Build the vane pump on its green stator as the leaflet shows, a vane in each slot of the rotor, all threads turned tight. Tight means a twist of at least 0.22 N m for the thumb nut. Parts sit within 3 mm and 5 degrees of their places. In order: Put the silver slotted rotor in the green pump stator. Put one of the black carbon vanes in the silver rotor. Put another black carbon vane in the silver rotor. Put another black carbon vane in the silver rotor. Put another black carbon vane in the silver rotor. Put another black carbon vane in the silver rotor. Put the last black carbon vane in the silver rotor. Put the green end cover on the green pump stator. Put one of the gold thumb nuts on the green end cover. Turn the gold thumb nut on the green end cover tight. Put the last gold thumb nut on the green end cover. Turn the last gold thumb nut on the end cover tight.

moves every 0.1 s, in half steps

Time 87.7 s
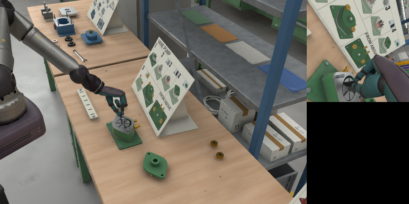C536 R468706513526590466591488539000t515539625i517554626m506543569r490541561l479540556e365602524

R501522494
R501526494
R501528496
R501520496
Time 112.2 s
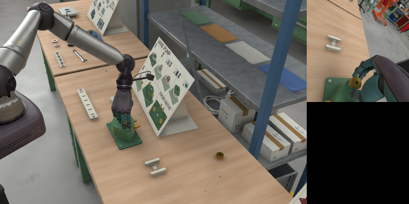C536 R477704494499600500495500400022t515527624i524564625m507564625r489542556l478542551e400606526

R501498496498496498500
R500498498
hold
R500500498
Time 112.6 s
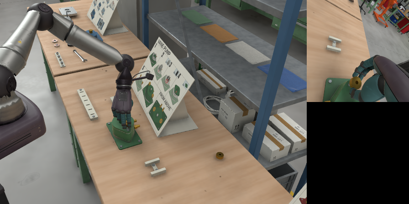C536 R477703494500600499496499400022t515527624i524564625m507564625r489542556l478542551e399606527

R501506496
R499514496
R499520494
R499520496502500500500t502514497i499493498m499493497r500501499
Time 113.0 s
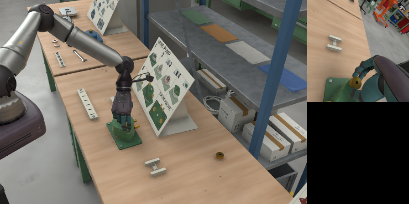C536 R477706494500600499496499400022t515527624i524564625m507564625r489542556l478542551e400608527

R501514496
R500508498
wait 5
R500500498
R502500498
Rt500513497
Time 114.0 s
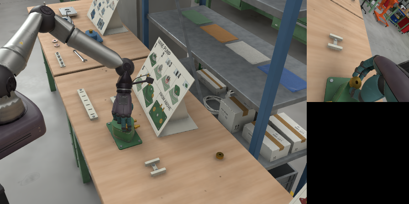C536 R477707493500600500496500400022t516527624i524564625m506564625r490543556l478542551e400609527

hold
hold
R500500498500544500500t500515496i498492498m500492497
R500500498500590500500i498491497m500492496
R500502498500624500500
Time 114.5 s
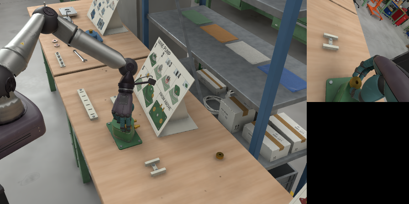C536 R477708493501600500476500403022t515527624i524564625m506564625r490543556l478542551e405610526

R500500498500636500500
R500500500502640500500
R500500500502640502500
R500500500502640502500
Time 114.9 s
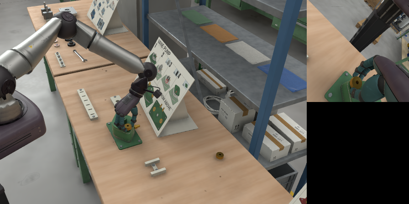C536 R477708493501600499415501448022t514527624i524564625m506564625r490543556l478542551e423612520

R500500500502640502500
R500500500502640500500
R500500500502642500500t502516496
R502500500502642500500
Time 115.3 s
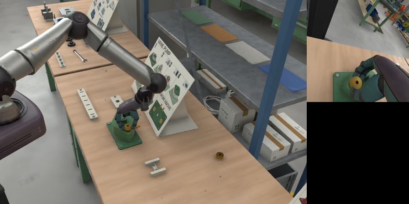C536 R477708494500600499403501525022t515527624i524564625m506564624r490543556l478542551e435608513

R502500500502640500500
R502500500502640500500e510456479
R502500498502640498500
R502500498500640498500
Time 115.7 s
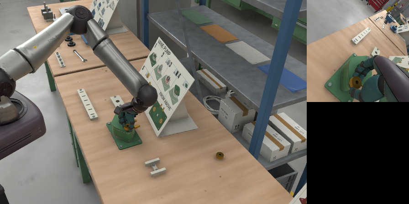C536 R477708494500600500451500587022t516527624i524564625m506563624r490543556l478542551e438601509

R502500498500640498500e471450501
R502500498500640500500
R500500498500640498500t499516495m500494498
R500498498500640498500e432454519
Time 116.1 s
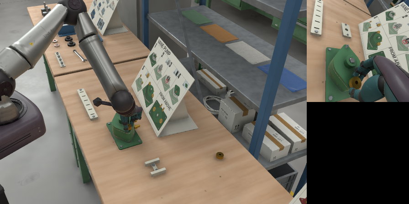C536 R477708494499600500528500596022t516526625i524563625m506562624r490543556l478542551e432592509

R501498496500640498500
R501500496500640498500t500518495i499494498e403466532
R501500496500640498500
R501498496500640498500e388482535
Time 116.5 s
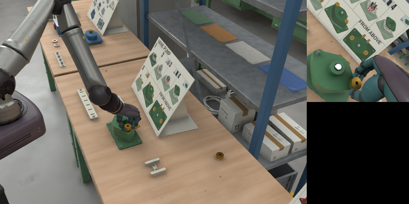C536 R477708494500600500588500547022t515525624i524563625m506562624r490543556l478542551e418585513

R501498496498640500500
R499498496498640500500
R498500498500640500500
R496500497500640500500e433546535
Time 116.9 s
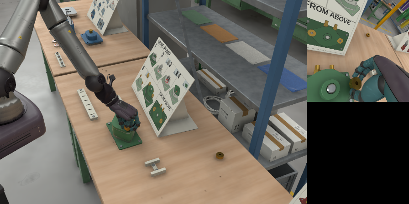C536 R477708493500600500598500479022t515525624i524563625m506562624r490543556l478542551e403585519

R498500500500640500500
R498500500498640500500e497560526
R498500500498640502500
R498500500498638502500
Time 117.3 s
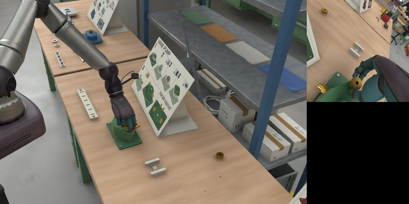C536 R477708493501600501543501410022t513526624i524563625m506563624r490543556l478542551e400594523

R498500500498638502500
R498500500498638502500t503518495
R500498500500632502500
R500498500500594502500
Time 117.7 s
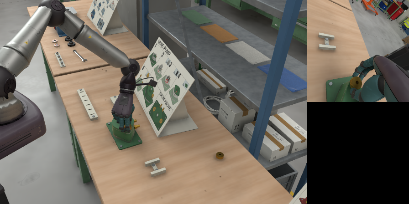C536 R477708493501600500467500406022t514527624i524564625m506564625r490543556l478542551e414601522

R500498500500552502500
hold
R500500498t503516496i498492498
hold
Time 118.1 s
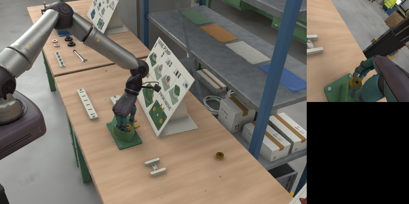C536 R477708494500600499446500416022t515527624i524564625m506564625r490543556l478542551e419603520

hold
Rt501508498i499495499m500496499
Rt499500500i501500500m500499500
Rt500498500i500502500m500502500
Rt500496500i500504500m500504500
Rt500494500i500507500m500508500r500499502l500499501
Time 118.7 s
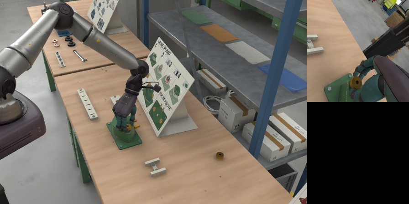C536 R477708494500600500446500416029t515524624i524568625m506567625r490543556l478542551e419603520

Rt500496500i500506500m500507500r501497503l501498505
Rr500498506l501499504
Rr500499504l501498504
R500498498502476500500l501499504
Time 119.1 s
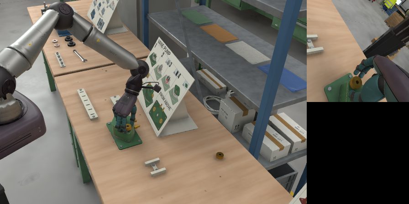C536 R477708494500600500447500415037t515521624i524573625m506573625r490540561l479539556e419603520

R500498498502434500500r500500502l500500504
R498498498500394500500r500500502
R498498498498372500500r500500502l500500502
R498498498498362500500r500500502
